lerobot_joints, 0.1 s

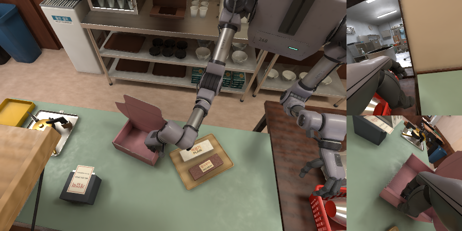R joints 42 -4 51 -31 -92 88, 622 -305 61, -1 17 -99, 6 -98 -17, 9, tips 15 32 125, 21 55 126, 5 56 125, -11 53 122, -30 55 109. L joints 4 -7 125 -19 -71 38, 516 283 197, 47 -16 -87, -73 -62 -28, 56, tips 15 -12 124, 24 -82 126, 5 -83 125, -14 -83 122, -36 -83 109. Torso joints 519. Base. Camera 895 -69 885, -49 -26 -83, -47 88 0
{"right_j1.pos": 41.8, "right_j2.pos": -4.3, "right_j3.pos": 51.3, "right_j4.pos": -30.6, "right_j5.pos": -92.3, "right_j6.pos": 87.8, "right_grip.pos": 9, "right_thumb_x.pos": 15.0, "right_thumb_y.pos": 31.7, "right_thumb_z.pos": 124.8, "right_index_x.pos": 21.1, "right_index_y.pos": 55.2, "right_index_z.pos": 125.6, "right_middle_x.pos": 5.0, "right_middle_y.pos": 56.0, "right_middle_z.pos": 125.0, "right_ring_x.pos": -11.3, "right_ring_y.pos": 53.5, "right_ring_z.pos": 122.4, "right_little_x.pos": -29.8, "right_little_y.pos": 55.4, "right_little_z.pos": 109.2, "left_j1.pos": 3.8, "left_j2.pos": -6.9, "left_j3.pos": 124.9, "left_j4.pos": -19.4, "left_j5.pos": -70.7, "left_j6.pos": 38.4, "left_grip.pos": 58, "left_thumb_x.pos": 14.9, "left_thumb_y.pos": -11.6, "left_thumb_z.pos": 124.3, "left_index_x.pos": 23.6, "left_index_y.pos": -81.7, "left_index_z.pos": 125.7, "left_middle_x.pos": 5.0, "left_middle_y.pos": -82.5, "left_middle_z.pos": 125.3, "left_ring_x.pos": -14.0, "left_ring_y.pos": -82.8, "left_ring_z.pos": 121.7, "left_little_x.pos": -35.6, "left_little_y.pos": -82.9, "left_little_z.pos": 109.2, "t1.pos": 519.4, "forward.pos": 0.0, "left.pos": 0.0, "turn_left.pos": 0.0}

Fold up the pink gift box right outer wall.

{"right_j1.pos": 41.7, "right_j2.pos": -4.3, "right_j3.pos": 51.2, "right_j4.pos": -30.6, "right_j5.pos": -92.3, "right_j6.pos": 87.9, "right_grip.pos": 0, "right_thumb_x.pos": 15.9, "right_thumb_y.pos": 38.7, "right_thumb_z.pos": 122.8, "right_index_x.pos": 21.1, "right_index_y.pos": 53.2, "right_index_z.pos": 124.6, "right_middle_x.pos": 5.0, "right_middle_y.pos": 54.0, "right_middle_z.pos": 125.0, "right_ring_x.pos": -11.3, "right_ring_y.pos": 51.5, "right_ring_z.pos": 121.4, "right_little_x.pos": -28.8, "right_little_y.pos": 51.4, "right_little_z.pos": 109.2, "left_j1.pos": 3.8, "left_j2.pos": -6.9, "left_j3.pos": 124.9, "left_j4.pos": -19.4, "left_j5.pos": -70.7, "left_j6.pos": 38.4, "left_grip.pos": 57, "left_thumb_x.pos": 14.8, "left_thumb_y.pos": -11.5, "left_thumb_z.pos": 124.3, "left_index_x.pos": 23.9, "left_index_y.pos": -81.7, "left_index_z.pos": 125.7, "left_middle_x.pos": 5.0, "left_middle_y.pos": -82.4, "left_middle_z.pos": 125.3, "left_ring_x.pos": -13.8, "left_ring_y.pos": -82.9, "left_ring_z.pos": 121.7, "left_little_x.pos": -35.7, "left_little_y.pos": -83.6, "left_little_z.pos": 109.0, "t1.pos": 519.4, "forward.pos": 0.0, "left.pos": 0.0, "turn_left.pos": 0.0}
